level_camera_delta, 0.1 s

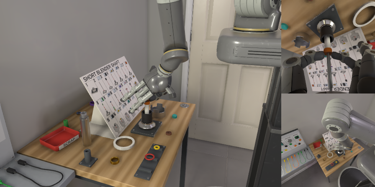R 23 403 905, -36 85 38, -81 -9 -57, 17, tips 0 -22 157, 30 95 176, 0 19 161, -30 107 171. Base. Camera 1326, -1 38 93, 100 1 0

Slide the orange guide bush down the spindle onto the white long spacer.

R500500500500500500485t500504499i500500500m500495498r500501500 B500500500
